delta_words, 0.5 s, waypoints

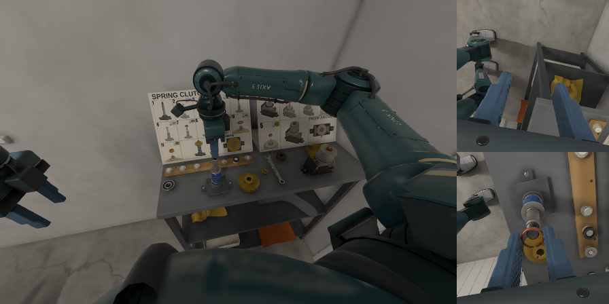R -43 313 347, -1 100 0, -20 0 98, 24. L -381 309 154, 0 100 -1, -20 1 98, 46. Base. Camera 505, 0 68 74, 100 0 0

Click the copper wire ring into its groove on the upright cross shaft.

R down 52 close 11 L right 0 B500500500
